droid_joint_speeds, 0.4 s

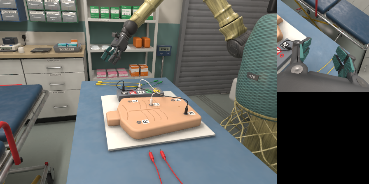R joints 151 25 -9 105 49 -15 92, 825 -424 189, 62 22 -75, 32 -95 -2, 77. Torso joints 563. Base. Camera 1009 591 435, -32 -86 -40, -94 33 3

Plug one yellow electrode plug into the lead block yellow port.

[-0.10, 0.47, 0.47, -0.03, 0.15, 1.26, 0.25, 0.27, -0.002, 0.000, 0.000, 0.000]
